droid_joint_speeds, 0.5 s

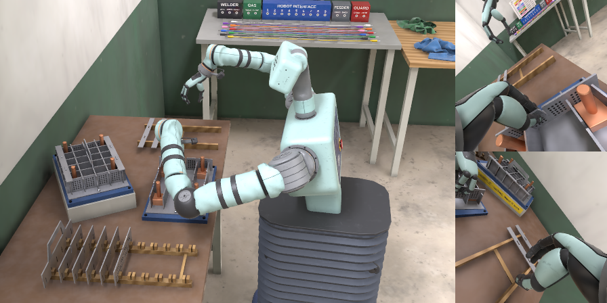R joints 55 86 -21 111 112 -85 42, 519 -313 170, 0 0 -100, 92 40 0, 31, tips 13 17 104, 18 61 105, 3 61 105. L joints 75 32 -44 95 106 -88 23, 497 -37 73, -12 -5 -99, -28 96 -1, 0, tips 13 -32 104, 18 -43 106, 3 -46 105. Torso joints 180. Base. Camera 18 1536 1105, 17 -84 -52, -98 -20 0

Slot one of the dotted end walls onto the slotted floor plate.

[0.00, 0.00, 0.00, 0.00, 0.00, 0.00, 0.00, 0.61, 0.000, 0.000, 0.000, 0.000, 0.000, 0.000, 0.000, 0.000, 0.000, -0.07, -0.01, 0.01, 0.01, -0.06, 0.06, -0.06, 1.00, -0.006, 0.015, 0.006, -0.001, -0.004, 0.004, 0.000, -0.001, 0.001, 0.000, 0.000, 0.000, 0.000]
